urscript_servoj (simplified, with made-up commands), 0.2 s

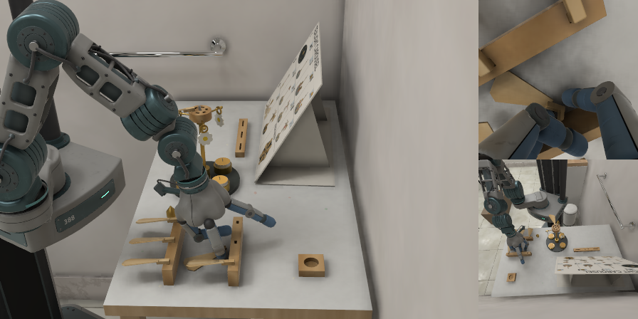R joints 46 -76 17 125 -3 24 -14, 487 89 19, 17 16 -97, 67 70 23, 69, tips 0 28 121, 20 0 157, 0 117 144, -19 0 158. Torso joints 578. Base. Camera 1058 -693 803, -47 72 -52, 85 53 -3
servoj([0.7954, -1.3347, 0.3039, 2.1882, -0.0574, 0.4207, -0.2394])
rq_move(145)
set_thumb([0.000, 0.028, 0.121])
set_index([0.020, 0.000, 0.157])
set_middle([0.000, 0.117, 0.144])
set_ring([-0.019, 0.000, 0.158])
set_torso([0.578])
set_base([0.000, 0.000, 0.0000])

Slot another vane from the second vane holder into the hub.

servoj([0.7941, -1.3246, 0.3100, 2.1750, -0.0887, 0.4527, -0.3524])
set_thumb([0.000, 0.029, 0.120])
set_ring([-0.020, 0.000, 0.158])
set_base([0.000, 0.000, -0.0001])
